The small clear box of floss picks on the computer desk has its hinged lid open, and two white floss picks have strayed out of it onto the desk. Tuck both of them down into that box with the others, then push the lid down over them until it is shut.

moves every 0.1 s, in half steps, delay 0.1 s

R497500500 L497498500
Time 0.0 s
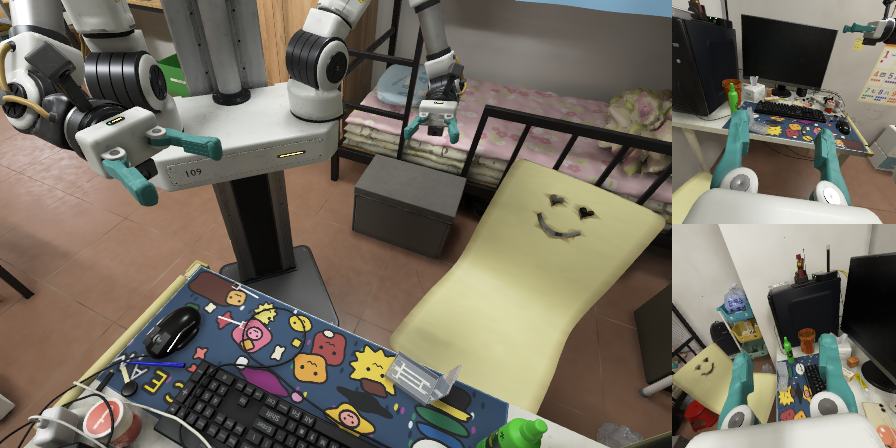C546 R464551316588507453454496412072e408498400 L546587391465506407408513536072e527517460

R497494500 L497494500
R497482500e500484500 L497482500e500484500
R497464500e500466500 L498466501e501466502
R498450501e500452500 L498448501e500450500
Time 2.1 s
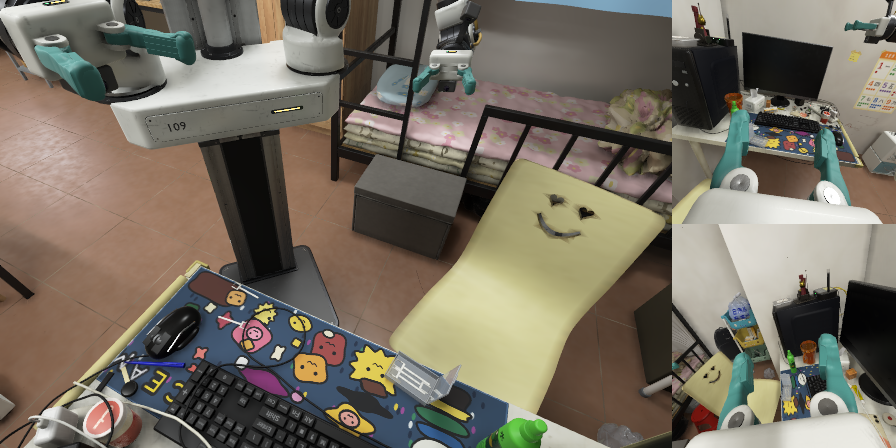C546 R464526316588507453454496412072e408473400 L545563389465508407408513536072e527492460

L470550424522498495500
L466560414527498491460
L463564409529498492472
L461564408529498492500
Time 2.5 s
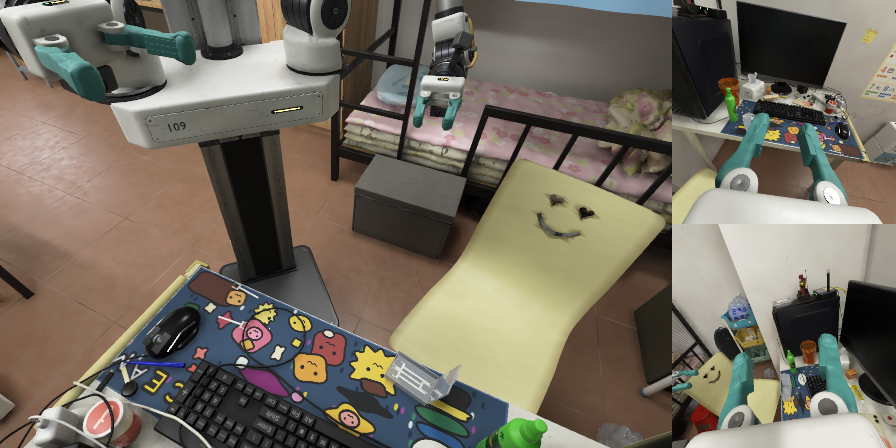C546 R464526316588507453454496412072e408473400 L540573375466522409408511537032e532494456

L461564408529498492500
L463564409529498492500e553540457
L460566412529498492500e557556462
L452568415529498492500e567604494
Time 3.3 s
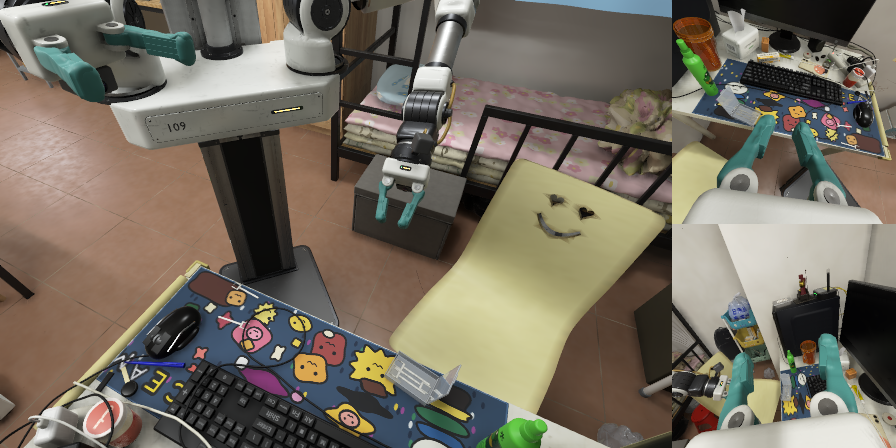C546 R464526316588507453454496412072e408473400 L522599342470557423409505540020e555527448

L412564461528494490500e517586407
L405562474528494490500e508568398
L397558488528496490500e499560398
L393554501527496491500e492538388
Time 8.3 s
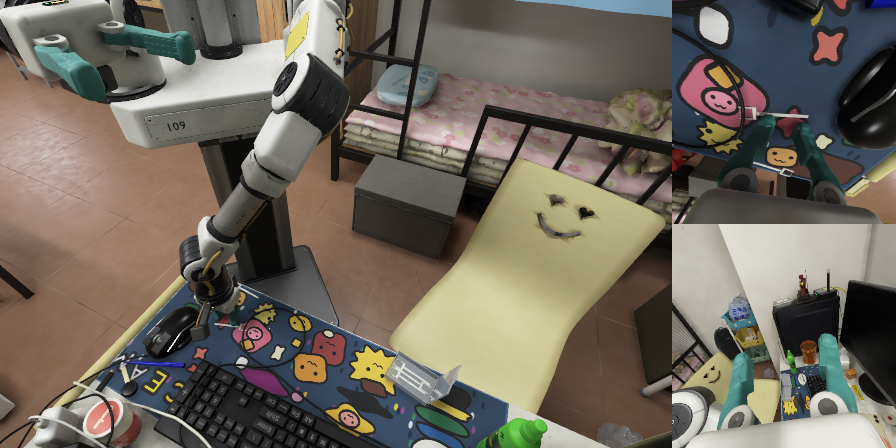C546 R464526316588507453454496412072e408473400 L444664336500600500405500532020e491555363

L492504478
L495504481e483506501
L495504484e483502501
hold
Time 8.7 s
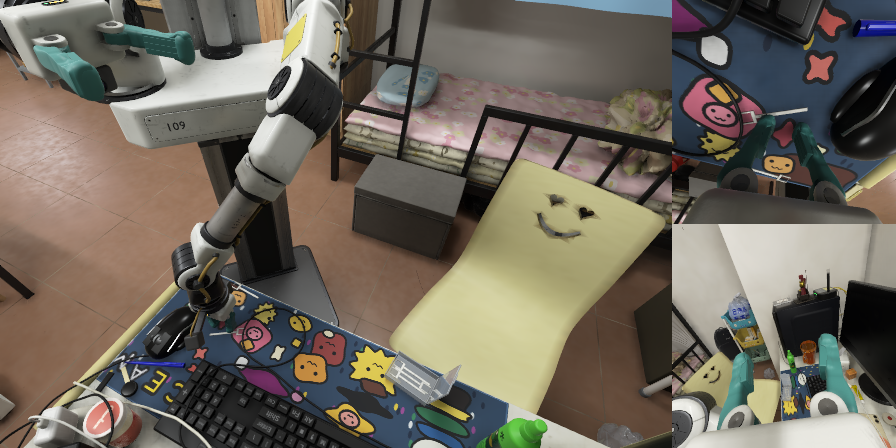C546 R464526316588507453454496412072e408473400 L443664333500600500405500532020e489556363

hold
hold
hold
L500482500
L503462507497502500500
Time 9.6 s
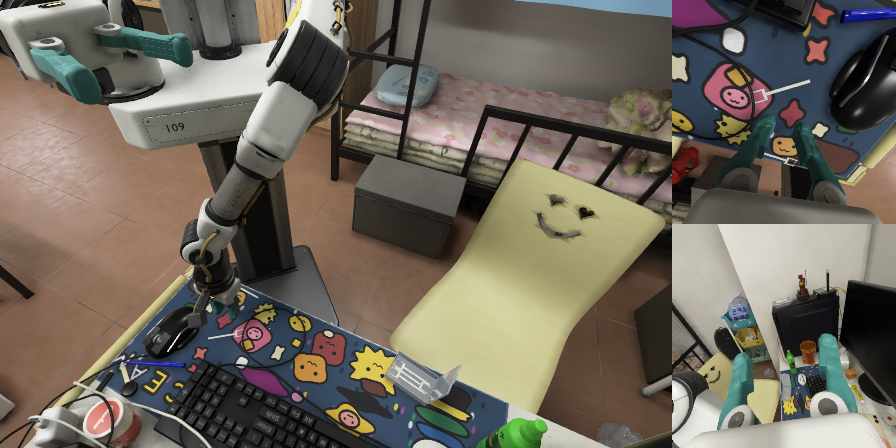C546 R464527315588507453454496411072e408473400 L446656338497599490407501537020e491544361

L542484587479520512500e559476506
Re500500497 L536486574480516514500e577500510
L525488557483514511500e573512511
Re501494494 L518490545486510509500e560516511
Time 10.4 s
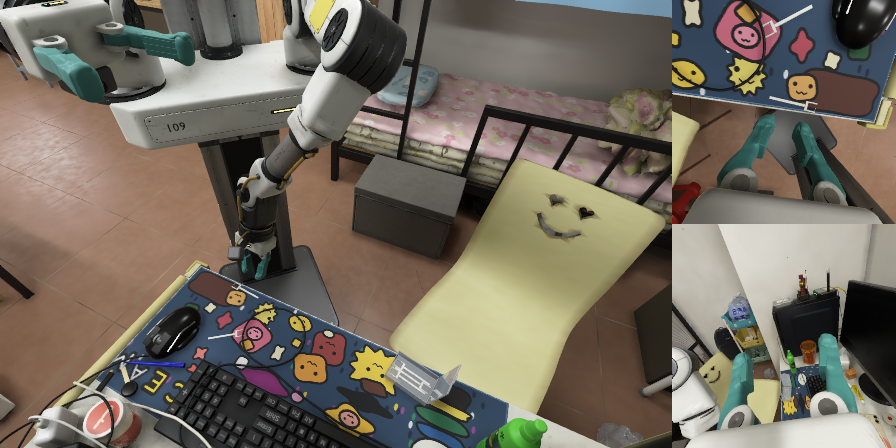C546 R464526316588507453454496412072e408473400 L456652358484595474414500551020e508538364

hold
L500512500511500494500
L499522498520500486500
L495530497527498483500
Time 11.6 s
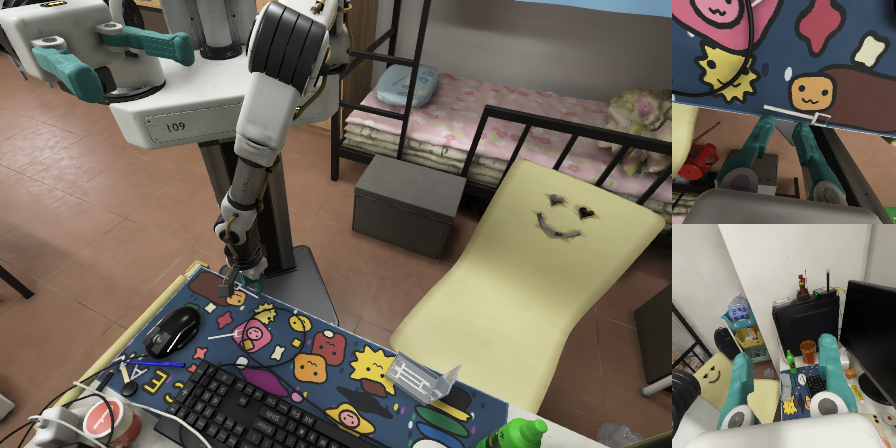C546 R464527315588507453454496412072e408473400 L455664356500600500413500550020e485539362

hold
hold
hold
L497504497
L494506489
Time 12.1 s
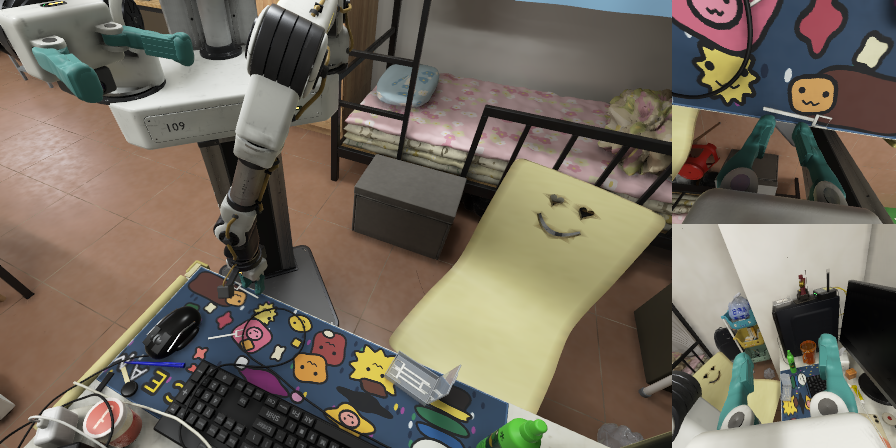C546 R464527316588507453454496412072e408473400 L455664356500600500413500550020e485540362

L488506479
L485506471
L482506465
L484506467
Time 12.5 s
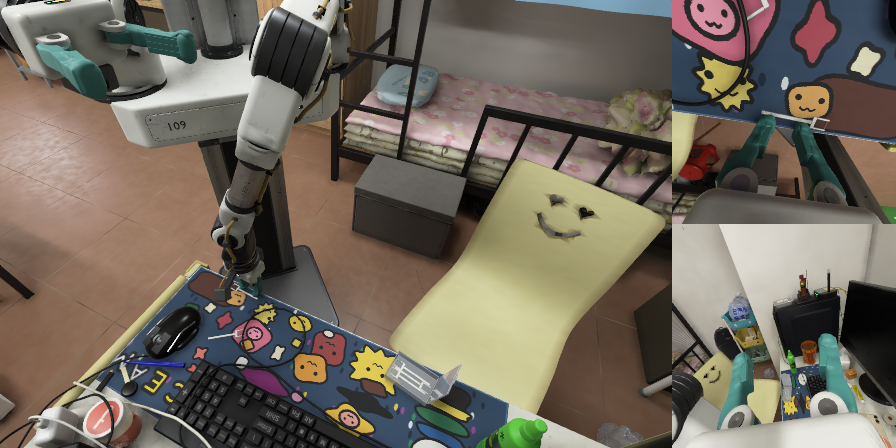C546 R464526316588507453454496412072e408473400 L453664354500600500414500550020e485541362

L482506465
L482506468
L481506467
L483506470
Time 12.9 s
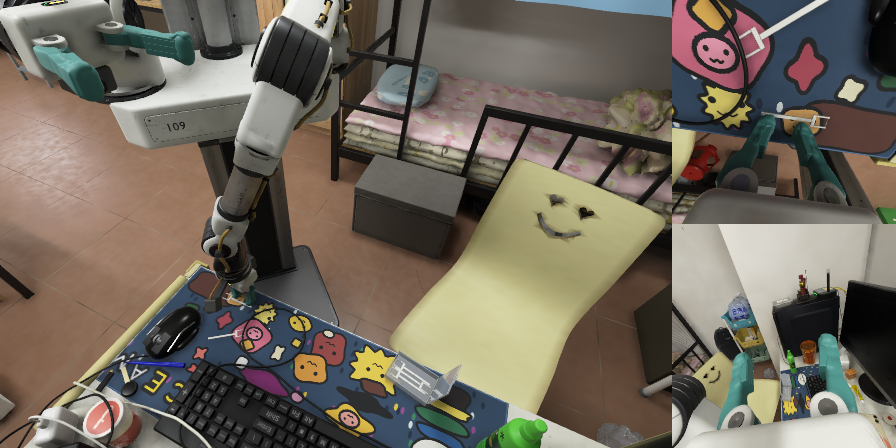C546 R464526316588507453454496412072e408473400 L450664349501600500413501550020e486543362

L483506470
L485506471
L484506474
L487506477
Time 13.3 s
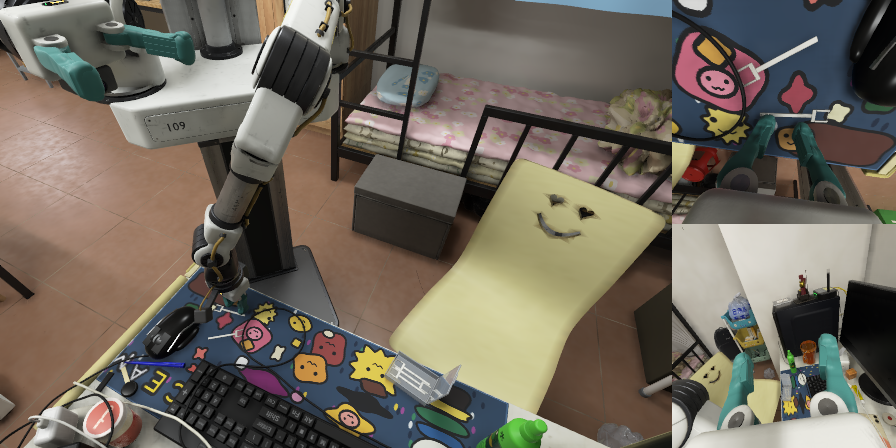C546 R464526316588507453454496412072e408473400 L448664344501600500413501550020e485546362

L488506482
L491506486
L494506489
hold
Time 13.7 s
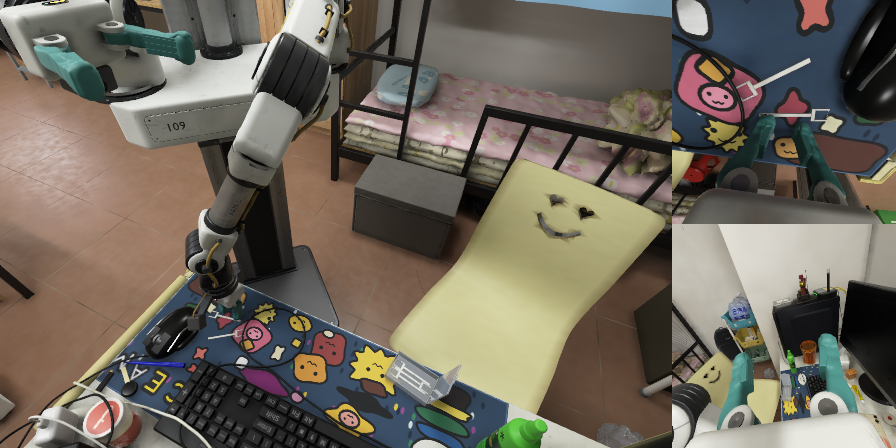C546 R464526316588507453454496412072e408473400 L446664340501600500413501550020e485548362

hold
L497506497
hold
L499498498497500503500
L499484498491500505500
L500470500482500509500
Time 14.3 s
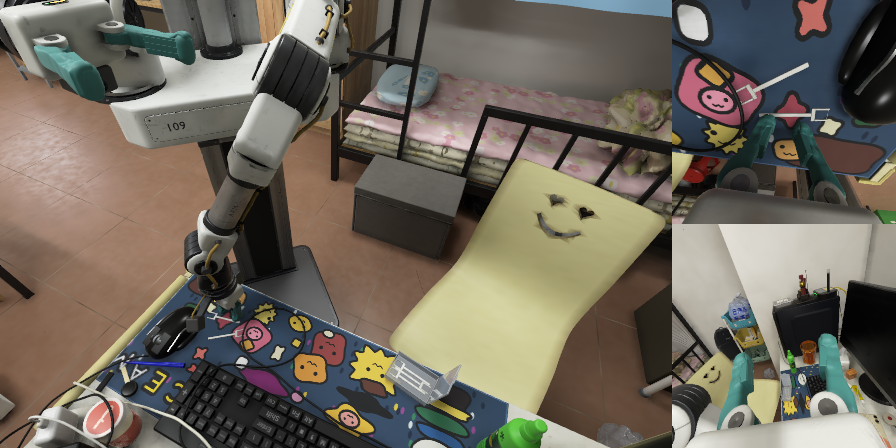C546 R464526316588507453454496412072e408473400 L445664340500600499413501550020e485548362

L503462503473500514500e487432500
L503462507468502518500e506442501
L506466513467502519500e540472499
L506468513466500522500
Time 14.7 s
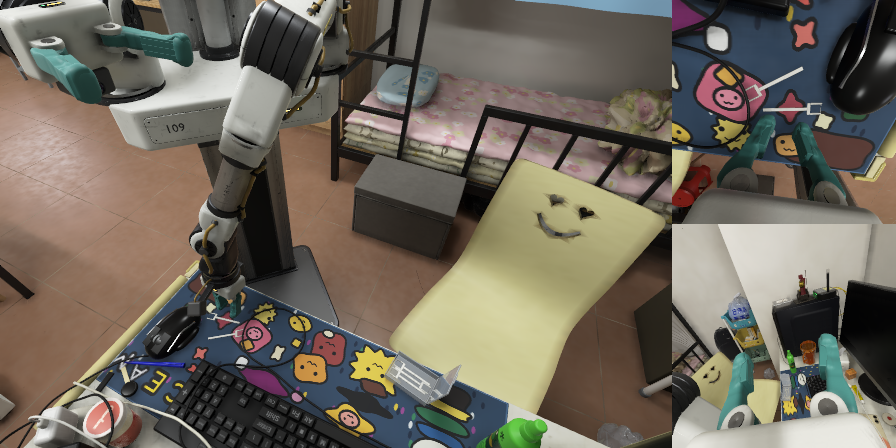C546 R463527315588507453454496412072e408473400 L445658340493598484413502550020e483537362

L505474509469500520500
L502478506474500516500
L501486504485500510500
hold
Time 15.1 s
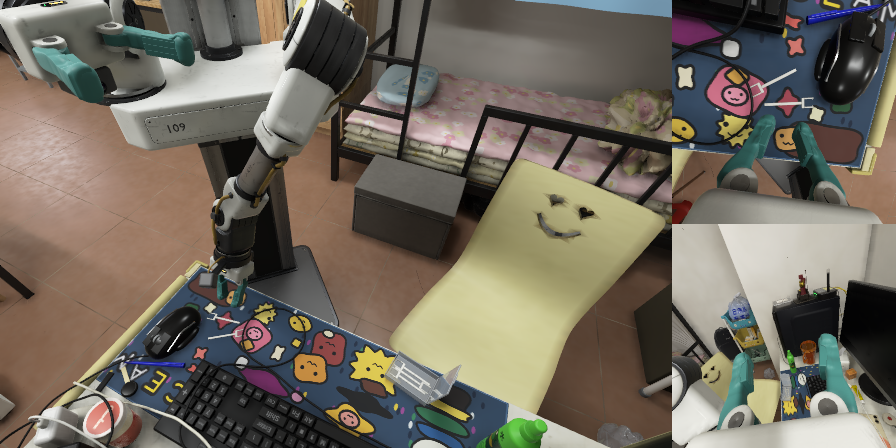C546 R464527315588507453454496411072e408473400 L446653342481592466414501550020e498538362

hold
hold
hold
hold
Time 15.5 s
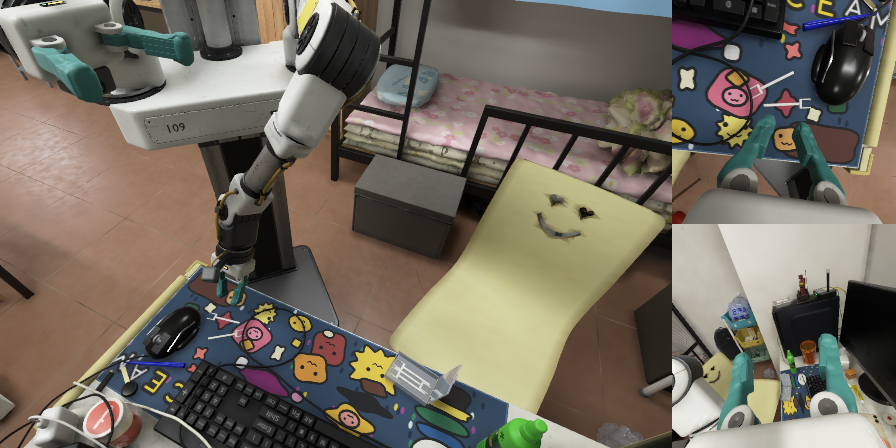C546 R464527315588507453454496412072e408473400 L446652342479591464413500550020e500539362

L496508488498488501500
L491518473498476501500
L487526464500466500500
L488526466500466500500
L491522473500472500500
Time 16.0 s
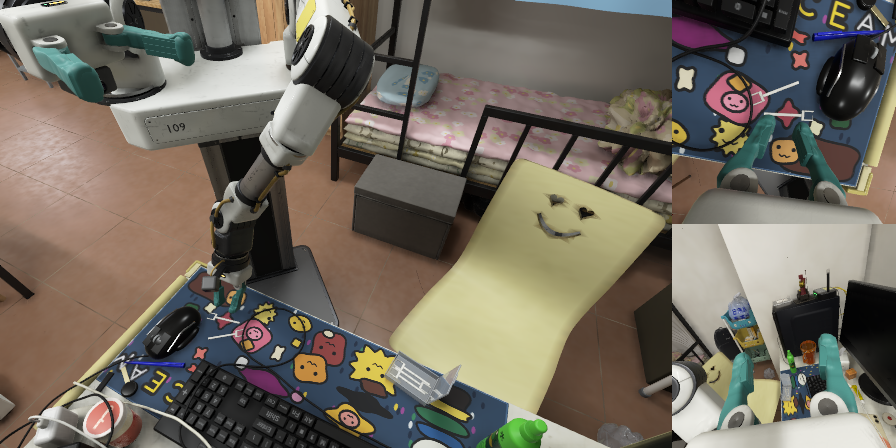C546 R464526316588507453454496412072e408473400 L445655337483591461408500539020e498543362

L494518479497478500500
L494520487
L495524491500494500500
L499524496
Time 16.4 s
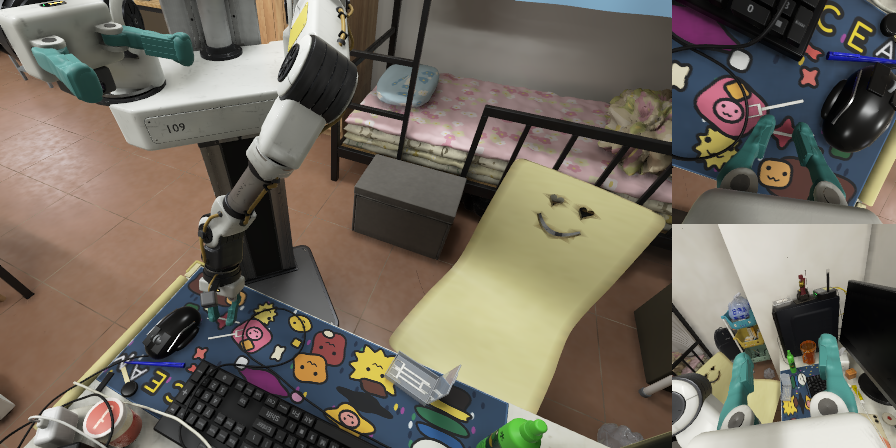C546 R464527315588507453454496412072e408473400 L443660333490590459403500524020e493549362

L499518498
L500510500
hold
hold
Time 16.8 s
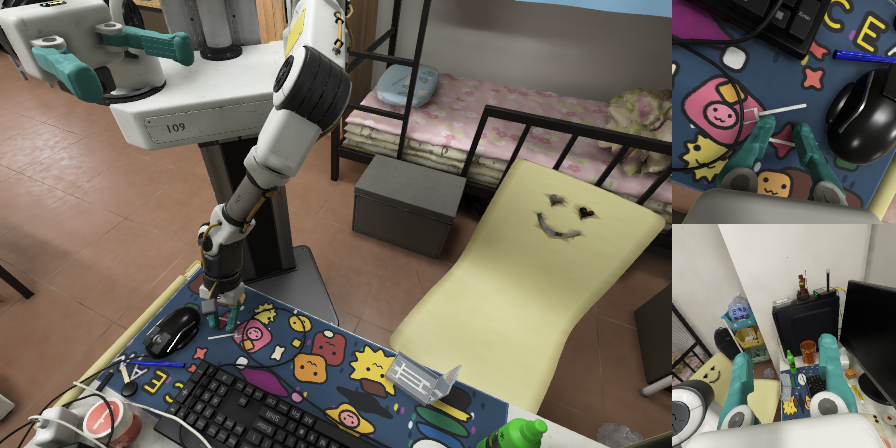C546 R464526316588507453454496412072e408473400 L443663332490591459403500523020e492552362

hold
L503504510500496500500
L505504516500490500500
L509504527500478500500
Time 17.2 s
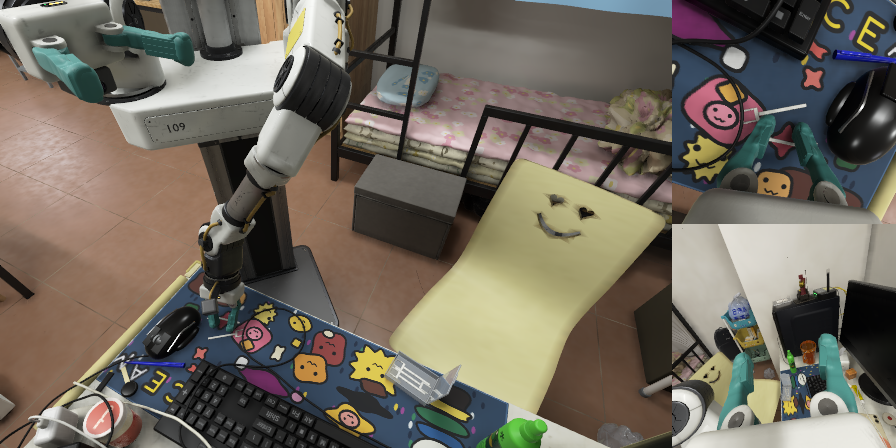C546 R464527316588507453454496412072e408473400 L443663332490590459403500523020e492552362

L510504535500466500500e483504501
L510504541502458499500e463494499
L507506541503458500500e450488499
L504506540503456500500e444488501
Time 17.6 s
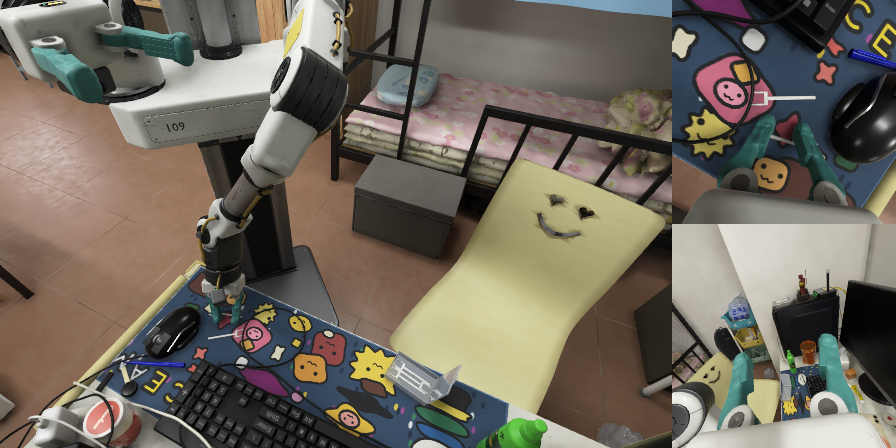C546 R464526315588507453454496412072e408473400 L444663336498590457400500504020e490552362

L504504540503456500500e448488503
L501504540503454500500e445490506
L501504540501456502500e442492508
L497504544501456502500e438490512
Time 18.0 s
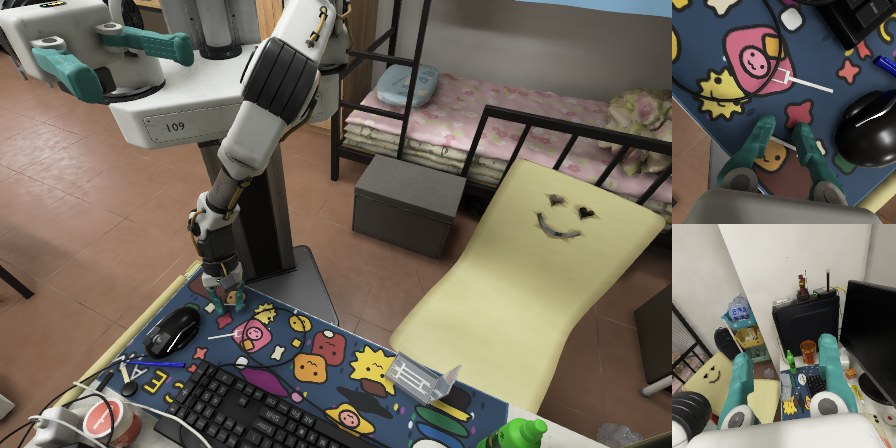C546 R464527315588507453454496412072e408473400 L445663342511590458403500476020e480549363

L494504543501456502500e437492515
L491506546503454500500e440494518
L488504543502456499500e440498521
L487504541501460502500e447500520
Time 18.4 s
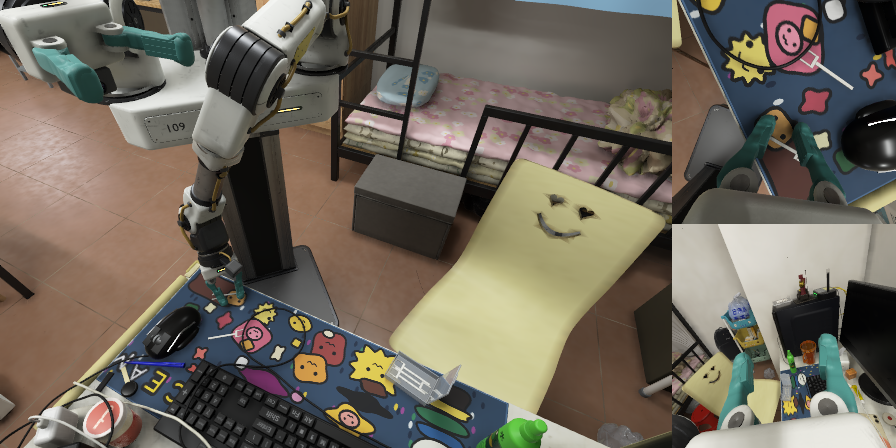C546 R464527316588507453454496412072e408473400 L445663349522590463414500450020e469546365

L485504538501466502500e454500519
L482504538501476502500e461498519
L478504533501486502500e459502520
L476504534
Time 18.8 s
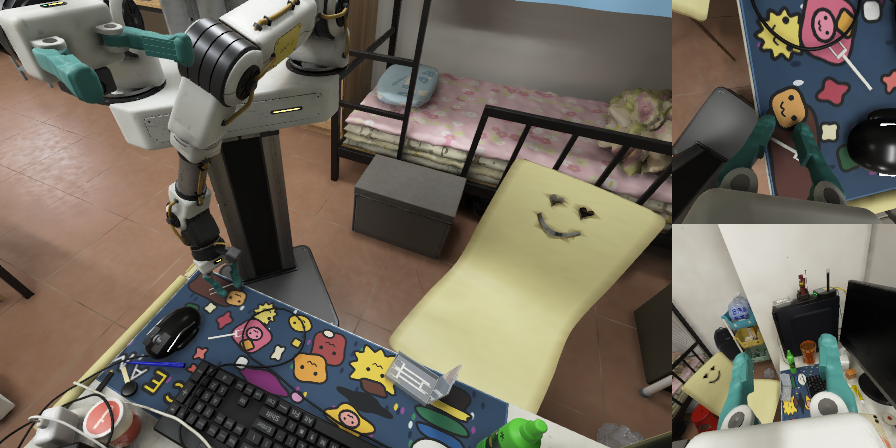C546 R464527316588507453454496412072e408473400 L442663355530590468427500432020e460545369

L476504534
L478504530
L480504529
L485504525
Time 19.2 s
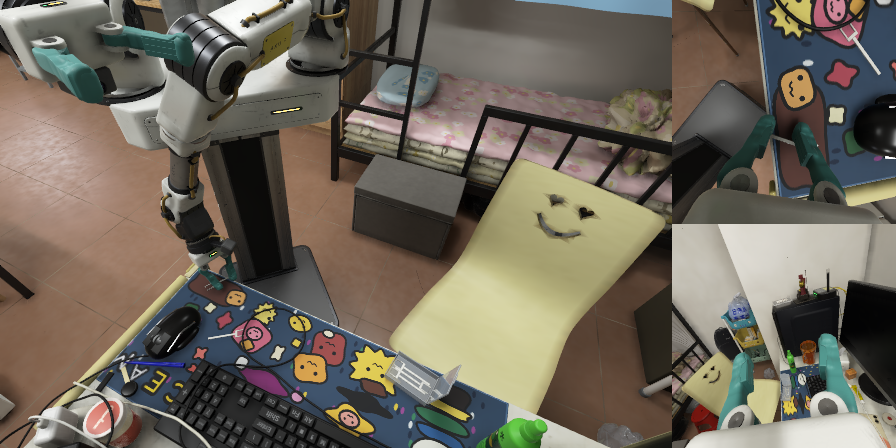C546 R464527315588507453454496412072e408473400 L439663359530590469429500430020e455545372

L486504521e498514501
L493504513e507512497
hold
hold
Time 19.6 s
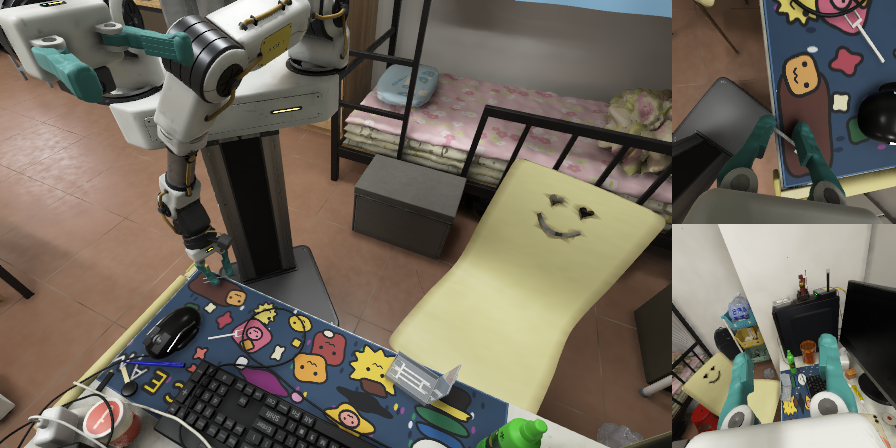C546 R464527316588507453454496412072e408473400 L436663362530590469429500430020e455546372

hold
hold
L501492502500506500494e511496494
L502482499500512500500e515486490
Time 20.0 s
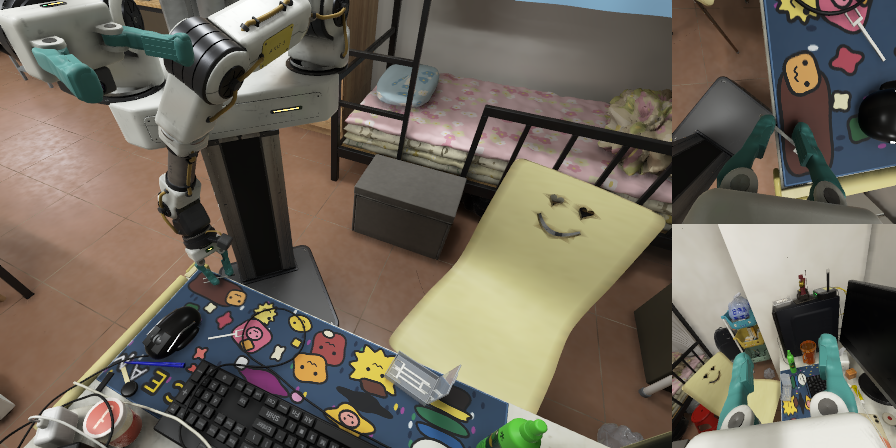C546 R464527315588507453454496412072e408473400 L436663362530590469429500430020e455546372

L505478496500528500500e524484486
L503482497500544500500e523482487
L503484500500562500500e529488485
L502488506503574500500e527482486
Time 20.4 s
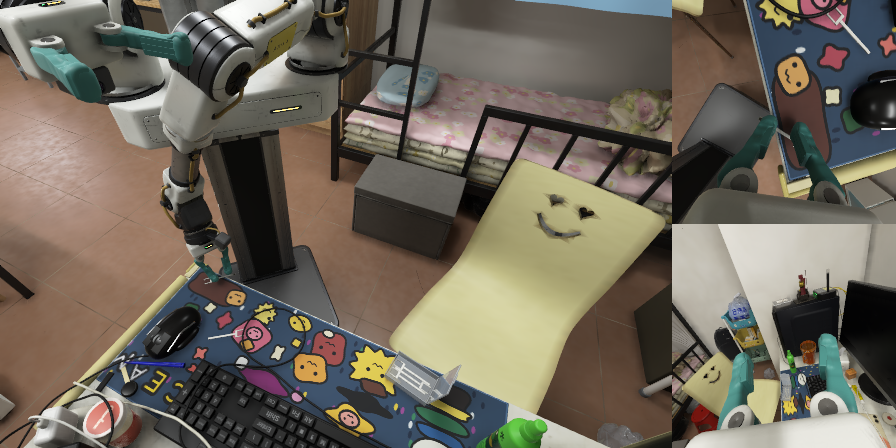C546 R463526315588507453454496412072e408472400 L436660362525590465419500442014e459544370

L503492510503578500500e530484486
L503494513503580500500e513482494
L504498517503580500500e500476500
Re500498497 L504498517503580500500e498476501
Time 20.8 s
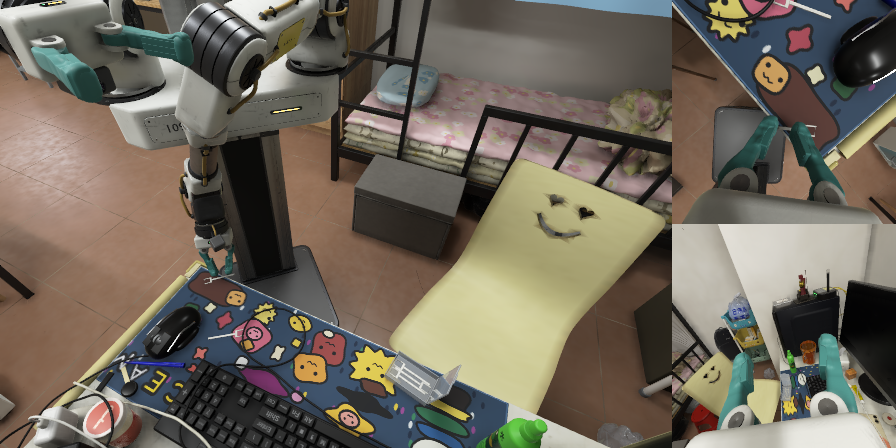C546 R464526315588507453454496412072e408473400 L437659363505591459401500487014e463540367

L504498520503580500500e512482496
L505500519503576500500e524492491
L504498517502572499500e530496489
L505502516502566499500e556508480
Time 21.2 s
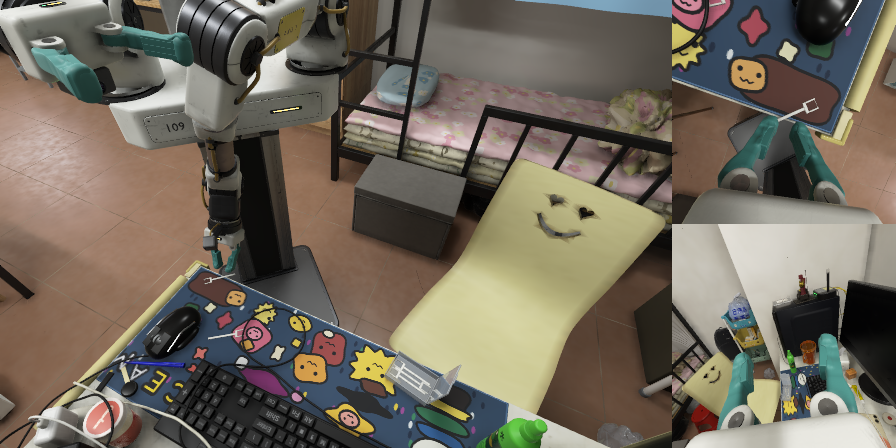C546 R463527316588507453454496412072e408473400 L437658366485592464408500539014e465537367

L504502515502556499500e595524472
L503504510502546499500e615536474
L501502504500534500500e596536485
L500502503501524502500e562524494
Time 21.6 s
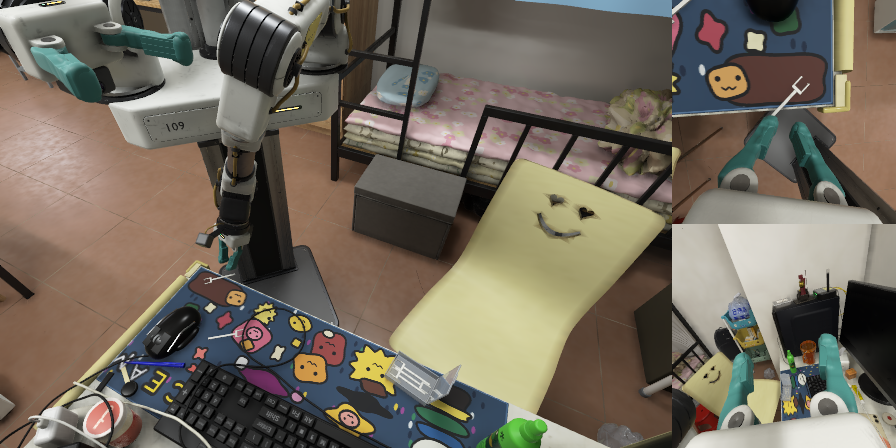C546 R463526316588507453454496412072e408473400 L438659369474593473429501571014e479540363

L500502503501514502500
hold
hold
hold
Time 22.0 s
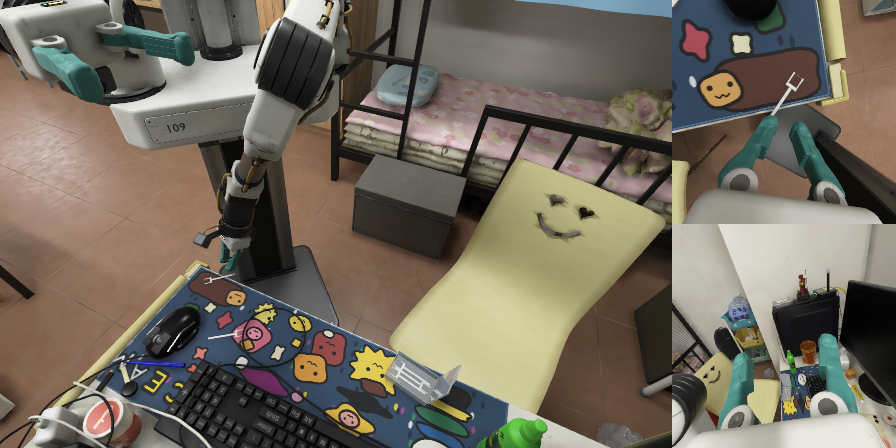C546 R464526316588507453454496412072e408473400 L438660369470593477438500579014e487543362

hold
L502500499500484500515
L505504496500470500500
L508506494500460500500
